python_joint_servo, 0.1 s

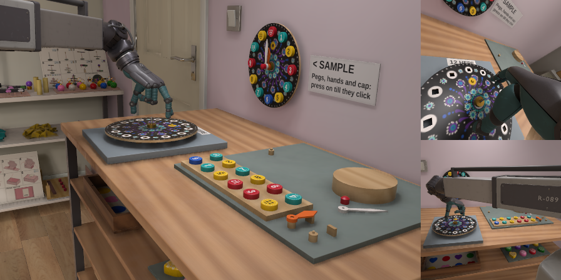R joints -36 85 216 -37 -88 95, 681 327 92, 0 -1 -100, 55 -83 0, 93, tips 15 -9 122, 24 103 119, 6 104 123, -9 32 78, -18 32 70. Torso joints 705. Base. Camera 137 -738 350, 55 79 -27, 82 -57 2
arm.servo_j([-0.634, 1.481, 0.216, -0.646, -1.532, 1.659])
arm.gripper.move(0.093)
arm.move_thumb(0.015, -0.009, 0.122)
arm.move_index(0.024, 0.103, 0.119)
arm.move_middle(0.006, 0.104, 0.123)
arm.move_ring(-0.009, 0.032, 0.078)
arm.move_little(-0.018, 0.032, 0.070)
torso.move(0.705)
base.move(0.000, 0.000, 0.000)

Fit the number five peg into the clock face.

arm.servo_j([-0.611, 1.487, 0.201, -0.649, -1.518, 1.629])
arm.gripper.move(0.081)
arm.move_thumb(0.015, 0.001, 0.122)
arm.move_index(0.024, 0.095, 0.122)
arm.move_middle(0.006, 0.092, 0.123)
arm.move_ring(-0.009, 0.031, 0.078)
arm.move_little(-0.018, 0.033, 0.071)
